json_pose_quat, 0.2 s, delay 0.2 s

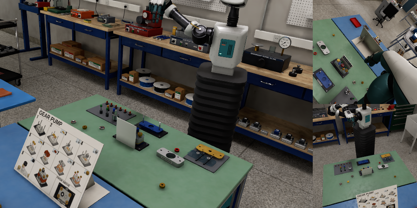R 277 -386 629, 0 0 -100, 100 0 0, 96, tips 15 -12 123, 24 105 124, 6 106 125, -10 40 66, -21 39 60. Base. Camera 1908 60 905, -88 -22 -43, -28 95 9
{"arm": {"position": [0.277, -0.386, 0.629], "rotation": [0.000, -0.707, -0.707, -0.002], "gripper": 0.096, "thumb": [0.015, -0.012, 0.123], "index": [0.024, 0.105, 0.124], "middle": [0.006, 0.106, 0.125], "ring": [-0.010, 0.040, 0.066], "little": [-0.021, 0.039, 0.060]}, "base": [0.000, 0.000, 0.000]}

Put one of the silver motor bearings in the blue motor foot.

{"arm": {"position": [0.277, -0.390, 0.627], "rotation": [0.002, -0.707, -0.707, -0.002], "index": [0.023, 0.106, 0.124]}, "base": [0.038, -0.089, 0.093]}
